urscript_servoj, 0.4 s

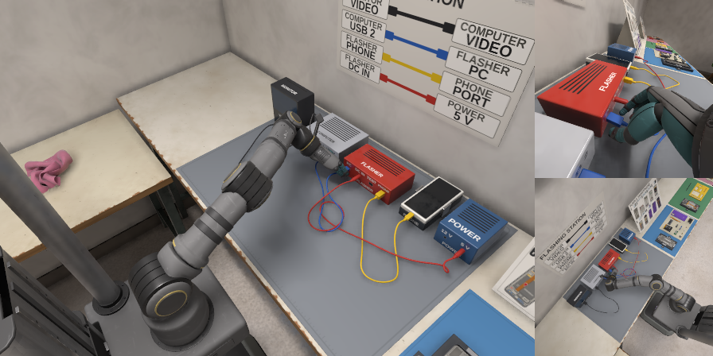R joints 0 63 47 59 -90 88 159, 647 90 40, 55 -7 -83, -14 -99 -1, 16, tips 13 19 104, 13 59 105, 5 37 62. Torso joints 491. Base. Camera 82 -457 796, 35 62 -70, 81 -58 -11
servoj([-0.0016, 1.1071, 0.8249, 1.0303, -1.5677, 1.5322, 2.7719])
rq_move(204)
set_thumb([0.013, 0.019, 0.104])
set_index([0.013, 0.059, 0.105])
set_middle([0.005, 0.037, 0.062])
set_torso([0.491])
set_base([0.000, 0.000, 0.0000])

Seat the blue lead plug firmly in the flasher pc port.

rq_move(230)
set_thumb([0.013, 0.024, 0.104])
set_index([0.012, 0.054, 0.105])
set_middle([0.006, 0.037, 0.063])
set_base([0.000, 0.000, -0.0001])
